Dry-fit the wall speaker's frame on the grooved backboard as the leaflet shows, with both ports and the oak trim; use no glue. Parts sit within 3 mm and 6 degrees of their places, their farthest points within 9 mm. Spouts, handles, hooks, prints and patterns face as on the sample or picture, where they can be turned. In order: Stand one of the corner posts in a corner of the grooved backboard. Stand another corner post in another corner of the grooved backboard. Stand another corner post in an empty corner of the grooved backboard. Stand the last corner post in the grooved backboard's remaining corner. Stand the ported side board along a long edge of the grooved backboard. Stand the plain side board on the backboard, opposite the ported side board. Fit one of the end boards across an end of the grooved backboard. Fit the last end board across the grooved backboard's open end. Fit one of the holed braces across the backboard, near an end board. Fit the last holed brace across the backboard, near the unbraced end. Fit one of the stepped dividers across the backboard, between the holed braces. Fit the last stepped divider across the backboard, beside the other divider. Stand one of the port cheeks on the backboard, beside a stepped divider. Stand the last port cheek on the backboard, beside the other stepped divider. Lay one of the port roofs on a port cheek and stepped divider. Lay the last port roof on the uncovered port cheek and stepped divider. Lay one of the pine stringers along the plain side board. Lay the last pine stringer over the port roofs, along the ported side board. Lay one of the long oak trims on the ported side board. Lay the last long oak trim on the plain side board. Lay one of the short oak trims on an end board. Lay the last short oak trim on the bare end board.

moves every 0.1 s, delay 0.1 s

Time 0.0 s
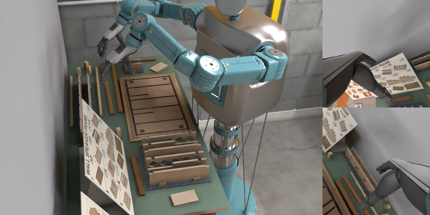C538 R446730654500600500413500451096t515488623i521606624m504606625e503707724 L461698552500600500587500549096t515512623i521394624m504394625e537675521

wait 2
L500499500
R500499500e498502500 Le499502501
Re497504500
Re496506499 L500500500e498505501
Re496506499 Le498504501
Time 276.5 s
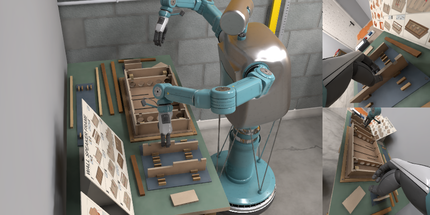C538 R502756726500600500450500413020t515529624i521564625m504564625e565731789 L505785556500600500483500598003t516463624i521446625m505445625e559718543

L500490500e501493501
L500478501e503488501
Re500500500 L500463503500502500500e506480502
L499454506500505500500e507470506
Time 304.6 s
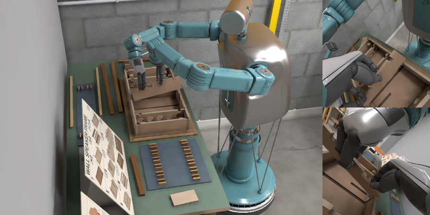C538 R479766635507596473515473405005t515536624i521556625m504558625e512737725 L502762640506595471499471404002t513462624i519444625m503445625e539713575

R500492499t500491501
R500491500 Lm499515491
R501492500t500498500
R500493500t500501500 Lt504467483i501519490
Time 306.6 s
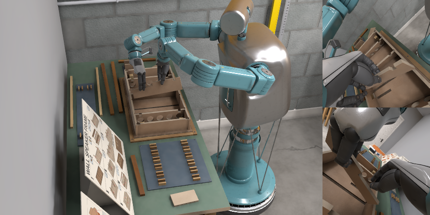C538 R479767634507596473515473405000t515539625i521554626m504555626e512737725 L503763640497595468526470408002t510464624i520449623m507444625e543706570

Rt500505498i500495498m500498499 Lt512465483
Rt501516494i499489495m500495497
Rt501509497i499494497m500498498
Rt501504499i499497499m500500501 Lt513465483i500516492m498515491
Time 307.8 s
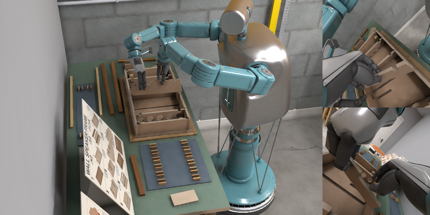C538 R479765634507596473516472405017t514532623i521564626m504564626e512736725 L503763641496595469526471408003t511463624i521448623m505442625e544706570

R500491500t501492502
R500493500t500499500 Lt513464482i498519490
Rt500504499 Lt509464482i498521489m500511494
hold
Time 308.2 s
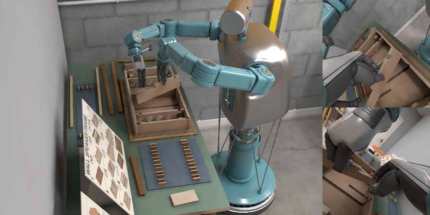C538 R479762635507596473515473405023t515526624i521564625m504564626e512734725 L503763640496595468527471408000t525463625i519446624m506452621e544706570

Rt500503500 Lt499466483i500521489m499505497
Lt492471486m499501500
L500499500
Lt490475488i500523488m500499501
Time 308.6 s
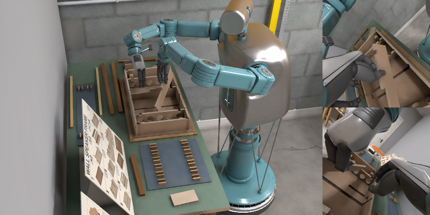C538 R479762635507596473515473405020t515529624i521564625m504564626e512734725 L503763640496595468527471408000t532456622i520444625m505456619e544706570

hold
Lt488475488
L500499500
L500496501t487475488
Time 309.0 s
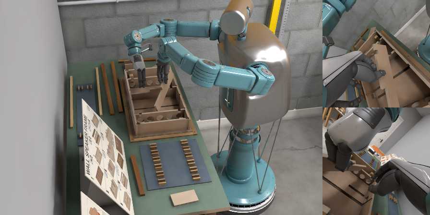C538 R479762635507596473515473405020t516529624i521564625m504564626e512734725 L503762640496595468527471408000t531457622i520444625m505456620e544706570

L500491501
L500487502t485475487i500524487
L500484501
L500484500500502500500t483475487m500501499
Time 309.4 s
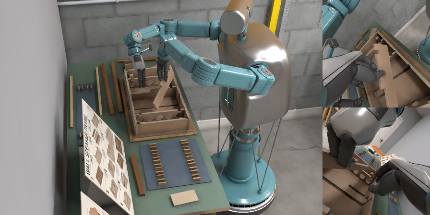C538 R479762635507596473515473405020t516529624i521564625m504564626e512734725 L503759641496595468527471408000t530457623i519444625m505455620e544705571

L501486498500503500500e504493499
L502491496501505501500t482476488i500524488
L504496493501507502500
L505499491502508502500t480475488
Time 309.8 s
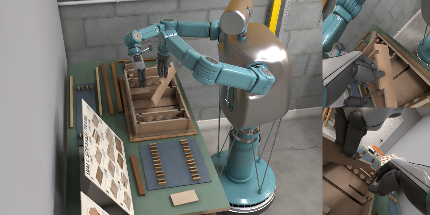C538 R479762635507596473515473405020t516529624i521564625m504564626e512734725 L504754639492595470521472406000t529458623i520443625m505454620e546703569

L504499491502509502500
L504499491502509502500t480474486i499525487m500503498
L504500491501508502500
L504500491502508502500
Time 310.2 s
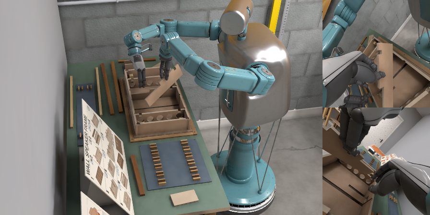C538 R479762635507596473515473405020t516529624i521564625m504564626e512734725 L506753636486595474510475404000t527459624i520444625m504452621e547706563

L504499491502508502500t482472485i499525486m500506496
L504499491502508502500
L505499491501508502500m501508495
L505499491501508501500i498524487m503511494
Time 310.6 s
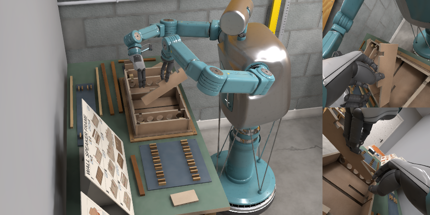C538 R479762635507596473515473405020t516529624i521564625m504564626e512734725 L507753632480595478499478403001t519463625i521445624m502449623e549708558

L504499491502508501500t490469485m504514492
L504499491502509502500t493469485i498522488m504516490e506505489
L504500490502509502500t499469486i498520489m504518488e507504489
L504501490501508502500t511472489i498515492
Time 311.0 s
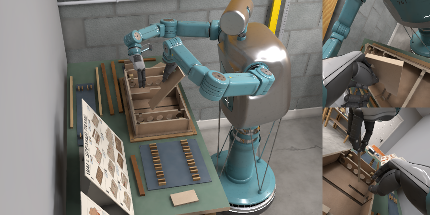C538 R479762635507596473515473405020t516529624i521564625m504564626e512734725 L509753629476595483489480403000t500454620i520457619m504450623e551710555

L503502491501507502500t519476489i500503500m500507497
L503501491502507502500i500497503
L504501492502507502500t518478489i500498502m500511495
L503501492501507502500i500501500m501515493
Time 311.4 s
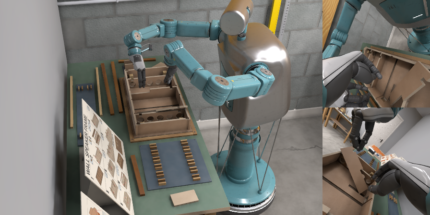C538 R479762635507596473515473405020t516529624i521564625m504564626e512734725 L510753625471595489478482404000t504446618i520463617m503442627e554713549

L503502492501507501500
L502502493501506501500i500502499m503517491
L502501494501505501500t512481490m505518491
Lt511486494i500499501m503517492
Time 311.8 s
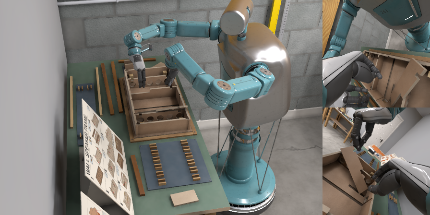C538 R479762635507596473515473405020t516529624i521564625m504564626e512734725 L511754622468594493470483406000t508444617i520464617m505441628e556716547

Lt509494498i500495503m499515493
Lt507500502i501491504m499512495
Lt507503503i502490503m501510495
L500498500t506510504i502486504m501504497
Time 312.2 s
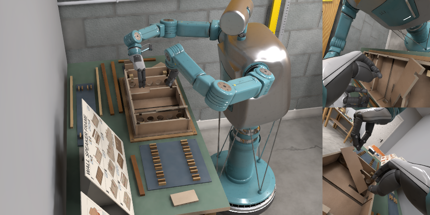C538 R479762635507596473515473405020t516529624i521564625m504564626e512734725 L511754622468595493470483406000t509446620i520457620m504441628e556716547

L500496500t504521505i502481505m500496498
L500493500t504523505i502480504m500491499
L500492500t504522504
L500491500i500493501m500496500
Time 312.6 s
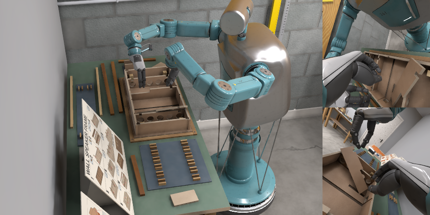C538 R479762635507596473515473405020t516529624i521564625m504564626e512734725 L511752622468595493470483406017t514468625i523436624m504434627e556715547

L500492500m500500499
Li499500500
hold
L500500500t501500499i499501500
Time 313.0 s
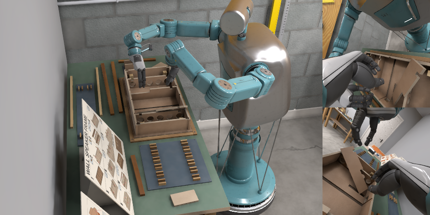C538 R479762635507596473515473405020t516529624i521564625m504564626e512734725 L511750622468595493470483406023t515472625i522434625m504434626e556714547

hold
Li499500501
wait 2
B501502500
B504512500
B510526501
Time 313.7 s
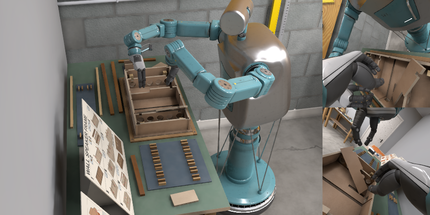C538 R479762633507596473515472405020t516529624i521564625m504564626e511734723 L511749621468594493470483406023t515472624i521434626m504434626e555714546

B515539501
B518548501
B519552501
B519549501
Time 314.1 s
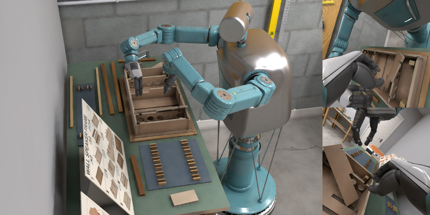C538 R475762612507596473516473405020t516529624i521564625m504564626e507734702 L507750599468595493470483406023t515472624i521434626m504434626e552714525

B516541501
B511529501
B505514501
hold
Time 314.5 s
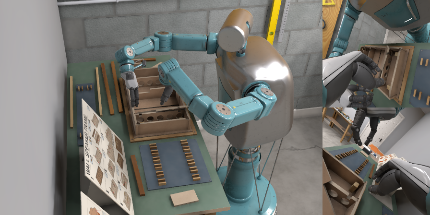C538 R472762596507596474516473405020t516529624i521564625m504564626e504734687 L504750584468595493470483406023t515472624i521434626m504434626e550714510

hold
hold
hold
hold
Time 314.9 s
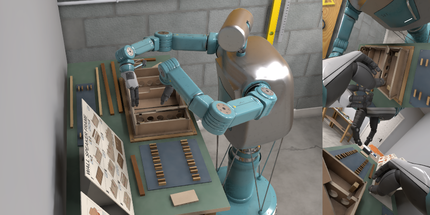C538 R473762598507596473516473405020t516529624i521564625m504564626e505734688 L505750585468595493470483406023t515472624i521434626m504434626e550714511

hold
R504501500503501499500t500499500i500501500m500501500 L502501495501497499500t500501501i500499500m501499500
R508502500507501498500 L504501488502493499500t500507501i500493500m501493500
R514503499512502497500 L507502478503488498500t500512500i500488499m500488499
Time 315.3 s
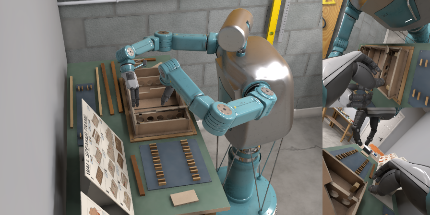C538 R474763598508597478515477404021t515529624i521565625m504565626e504733688 L505750583469595493474484405027t515474625i521432626m504432626e552715509

R518505500516503496500 L509503472503484497500t500516500i500484500m500484500
R520506501519503495500 L510503469504482496500t500515500i500485500m500485500
R521506501520503494500 L511503468504481496500m500490500
R521506500520503495500 L511503467504481496500e533505478
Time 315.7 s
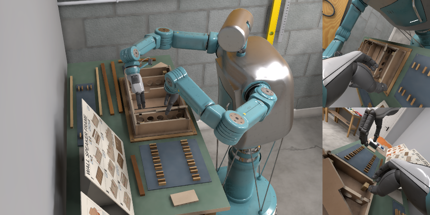C538 R482765599515599502510501401022t515528624i521565625m504565626e505727683 L510751571476597491498490400062t515491625i521414626m504414626e563718499

R521507500519503495500 L511504467504481496500e533505481
R521507500519503495500 L511503468504481496500e533508483
R521507501519504494500 L511504468504481496500e532510485
R521507500519504495500 L511504467504481496500e532510487
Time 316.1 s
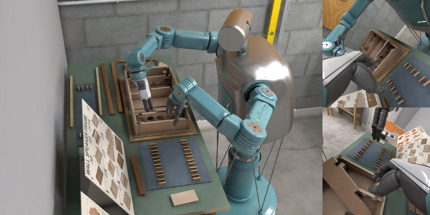C538 R491768600523593528506527404022t515528624i521565625m504565626e506722674 L515753557484598491525496403065t515493625i521413625m504413625e577721492

R521508500519503495500 L511504467504481496500e532510489
R520508501519503495500 L511503467504481496500e532510491
R519507501518503495500 L511503466504481496500e531510493
R515506501514502496500 L511503467504481496500e530510495
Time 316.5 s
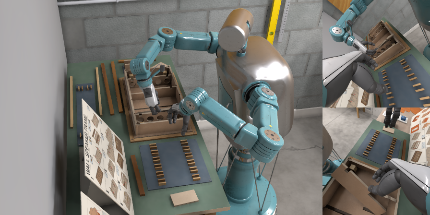C538 R500770601531581550505551414022t515528624i521565625m504565626e507720664 L519754543491599494550499414065t515493625i521413625m504413625e591726488

R511505500510501497500 L510504467504481496500e529510496
R506502500505501498500 L510503468503482496500e528509498
L510503469503483496500
L508502476503486497500
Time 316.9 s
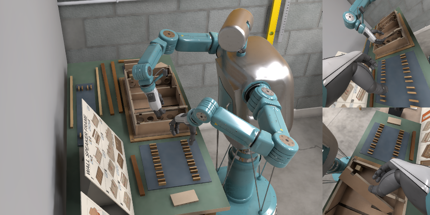C538 R503771601534575557505559419022t515528624i521565625m504565626e508720660 L524756530498600498571500430065t515493625i521413625m504413625e603729487

L506502483502490498500
L503501491
hold
L500500500500500500500
